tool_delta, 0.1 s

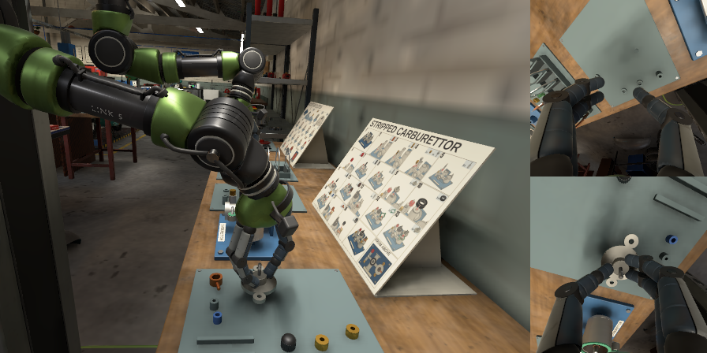R 9 288 432, 0 100 0, -86 0 -50, 15, tips 0 -16 145, 12 17 146, -12 16 146. L -50 186 878, 14 97 19, -56 24 -79, 40, tips 0 29 146, 12 -28 146, -12 -28 146. Base. Camera 331, 2 28 96, 100 -6 0

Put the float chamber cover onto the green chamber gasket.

R484493481500500480486t500509496i500492497m500493498 L500500500500500500501t500500500i500500500m500500500 B500500500
